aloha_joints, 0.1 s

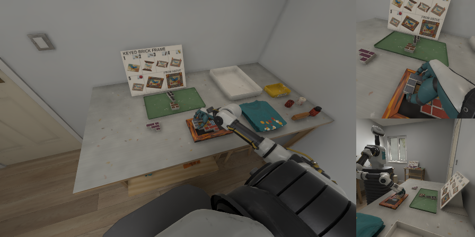R joints -9 50 105 57 -45 31, 445 -378 43, 10 48 -87, 97 -22 -1, 35, tips 15 12 125, 16 80 125, 6 45 63, -10 43 56, -22 42 51. Torso joints 366. Base. Camera 71 -43 663, 56 -31 -77, -48 -88 1
[-0.158, 0.870, 1.835, 0.999, -0.782, 0.537, 0.37, 0.015, 0.012, 0.125, 0.016, 0.080, 0.125, 0.006, 0.045, 0.063, -0.010, 0.043, 0.056, -0.022, 0.042, 0.051, 0.366, 0.000, 0.000, 0.000]

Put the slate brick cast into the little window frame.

[-0.162, 0.872, 1.830, 1.005, -0.775, 0.531, 0.21, 0.017, 0.040, 0.119, 0.018, 0.052, 0.119, 0.006, 0.045, 0.063, -0.010, 0.044, 0.055, -0.022, 0.042, 0.051, 0.366, 0.000, 0.000, 0.000]
